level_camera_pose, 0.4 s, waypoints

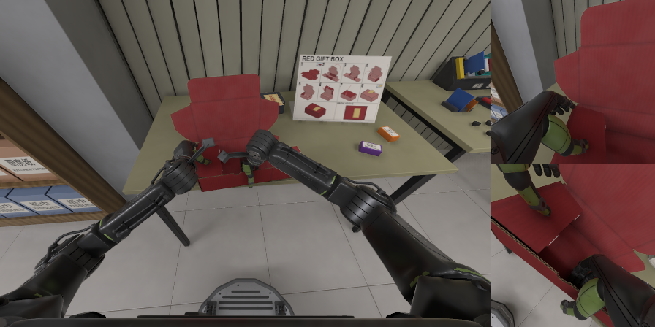R 8 532 391, 5 97 -24, -27 24 93, 38, tips 15 15 124, 21 66 124, 4 70 124, -12 68 121, -27 71 109. L -158 451 438, 29 78 56, 67 25 -70, 68, tips 18 -9 125, 21 -92 128, 4 -92 125, -13 -92 122, -28 -93 108. Base. Head 0 49. Camera 1332, 0 75 66, 100 0 0
R502633348505597476473524593038t500500500i500500500m500500500r500500500l500500500 L461613360529578556567525430068t500500500i500500500m500500500r500500500l500500500 B500500500 E500500

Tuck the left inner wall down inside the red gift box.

R503636348506597475474525593042t501502500i500506502m500504502r500501500 L466614359527592530532520408070t497507499i500502498m500503500r500502500l500502501 E501500
